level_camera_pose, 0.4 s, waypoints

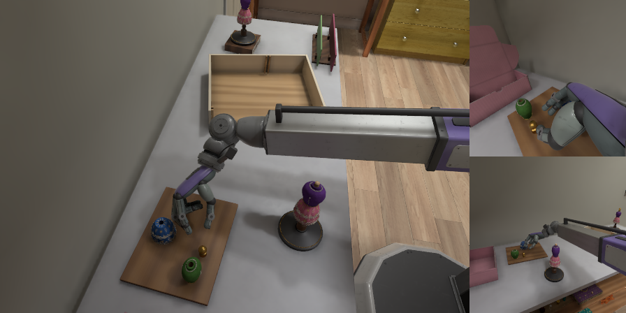R -61 661 377, 22 67 -71, -95 0 -30, 28, tips 15 26 122, 24 69 123, 6 69 123, -9 31 78, -19 33 71. Camera 730, 3 75 67, 100 -4 0
R485665344522567429405500470028t500500500i500500500m500500500r500500500l500500500

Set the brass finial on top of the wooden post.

R486668342522567429405500470028r500500499l501500500
